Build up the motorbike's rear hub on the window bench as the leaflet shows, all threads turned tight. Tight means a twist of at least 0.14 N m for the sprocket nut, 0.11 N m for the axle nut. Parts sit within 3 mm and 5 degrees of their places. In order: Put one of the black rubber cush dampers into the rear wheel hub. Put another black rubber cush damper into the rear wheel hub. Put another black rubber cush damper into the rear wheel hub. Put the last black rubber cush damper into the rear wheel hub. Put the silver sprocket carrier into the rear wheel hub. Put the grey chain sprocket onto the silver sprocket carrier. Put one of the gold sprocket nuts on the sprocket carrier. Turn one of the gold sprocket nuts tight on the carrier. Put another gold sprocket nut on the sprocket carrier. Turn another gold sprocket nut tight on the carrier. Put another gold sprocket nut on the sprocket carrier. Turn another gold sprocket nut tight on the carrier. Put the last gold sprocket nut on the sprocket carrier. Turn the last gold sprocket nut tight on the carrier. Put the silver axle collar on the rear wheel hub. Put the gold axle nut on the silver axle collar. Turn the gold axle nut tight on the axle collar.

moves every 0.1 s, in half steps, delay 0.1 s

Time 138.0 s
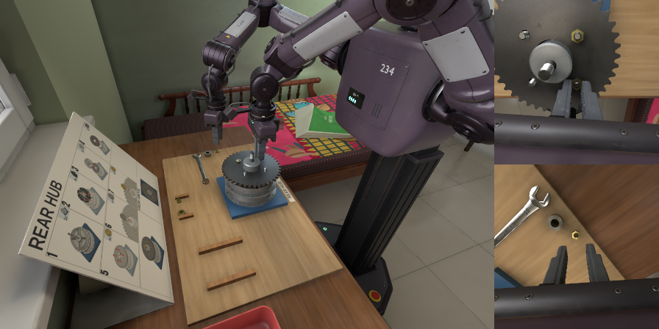C538 R472622444500600500524500597024e510524501 L507607400500600500483500599018e550498349

L498498502500398500500
L498500500500390500500e480532482
L498498500500390500500
L500498502500390500500
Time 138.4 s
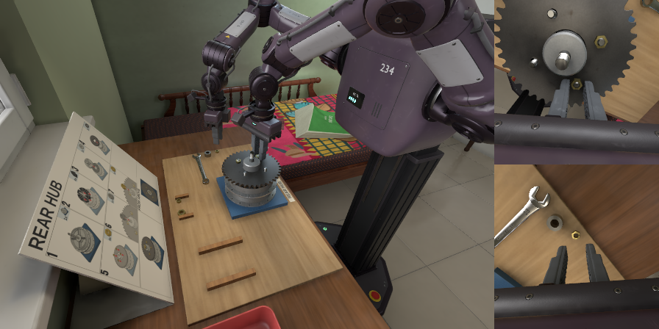C538 R472622444500600500524500597024e510524501 L506607401500600500420500559018e546504344

L500498502500390500500e481530490
L498498500500392500488
L498500498500392500500
L498500496500398498500e487530494
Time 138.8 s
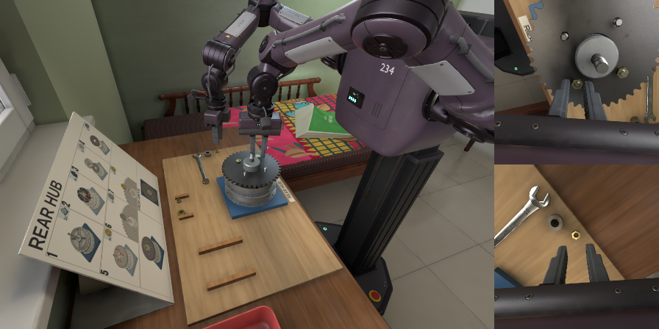C538 R472622444500600500524500597024e510524501 L505607401500600501402500480018e542511341

L500498496500438498500
L502498500500480500500
hold
L504498500500500500500
